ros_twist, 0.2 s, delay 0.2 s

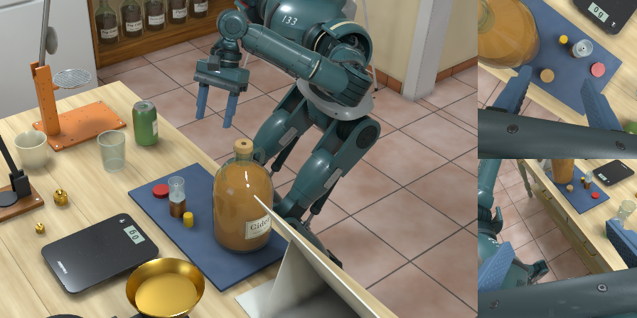R 254 -86 462, 28 77 -57, 96 -24 14, 110. L 518 398 263, 31 21 -93, 53 -85 -1, 60. Base. Camera 1032 1488 1054, -38 -71 -60, -89 46 1

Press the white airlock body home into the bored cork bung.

right_twist: {linear: {x: 0.000, y: 0.000, z: 0.000}, angular: {x: 0.00, y: 0.00, z: 0.00}}
right_gripper: {position: 0.110}
left_twist: {linear: {x: 0.117, y: -0.035, z: -0.163}, angular: {x: 0.02, y: -0.05, z: -0.03}}
left_gripper: {position: 0.060}
cmd_vel: {linear: {x: 0.000, y: 0.000}, angular: {z: 0.00}}
